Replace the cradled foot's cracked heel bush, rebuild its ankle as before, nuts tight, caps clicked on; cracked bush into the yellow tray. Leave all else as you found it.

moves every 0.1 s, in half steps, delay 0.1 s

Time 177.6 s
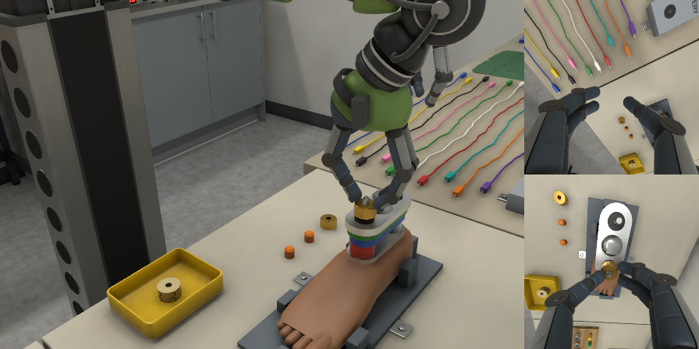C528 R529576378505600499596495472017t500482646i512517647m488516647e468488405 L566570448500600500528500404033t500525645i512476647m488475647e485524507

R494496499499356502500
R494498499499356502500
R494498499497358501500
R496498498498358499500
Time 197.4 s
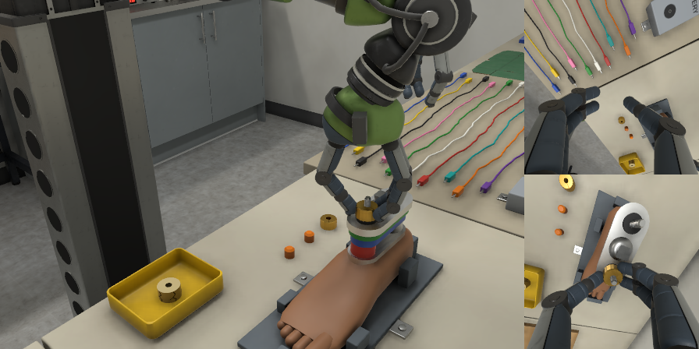C528 R529581379508600497596491473017t500482644i512516645m488517646e467489405 L565569448500600500528500404033t500525645i512476647m488475647e485524507

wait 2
R496496503500528500500
R496498503500556500500
R498498504500578500500
R498498504500584500500
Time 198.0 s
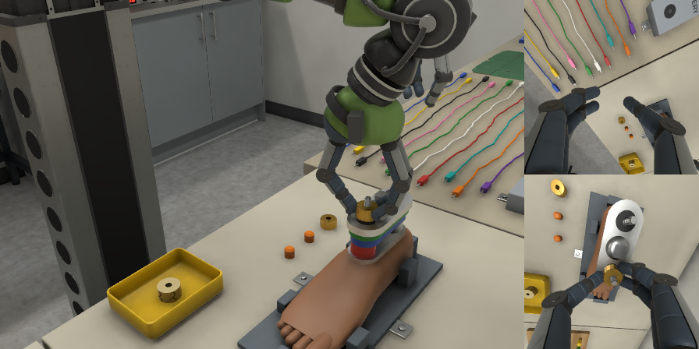C528 R529581379507600495587491451017t500482644i512516646m488517646e467489403 L565569448500600500528500404033t500525645i512476647m488475647e485524507

R498498504500586500500
R498500504501586498500
R498500504501586498500
R498500504501586498500
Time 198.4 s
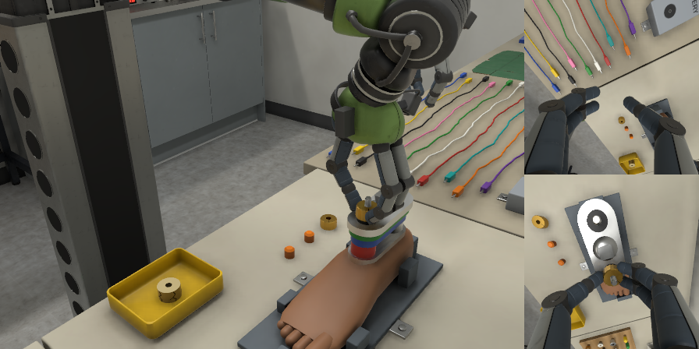C528 R529581379504600492552491415017t500482644i512516646m488517646e462494403 L565569448500600500528500404033t500525645i512476647m488475647e485524507

R498500504500586500500
R498500504500582500500t500516494i500487495m500486495
R499500502500558500500t500506499i500496499m500495499
R499500502501532498500t500499500i500501500m500501500
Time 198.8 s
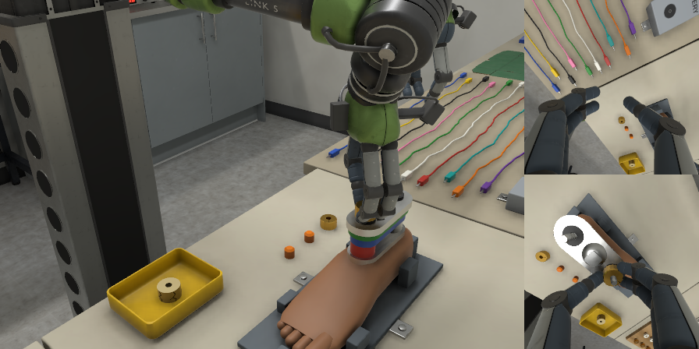C528 R529581379500600491509491401018t500481644i512516646m488518646e456500404 L565569448500600500528500404033t500525645i512476647m488475647e485524507

Rt500498500i500502500m500502500
Ri500502500
hold
hold
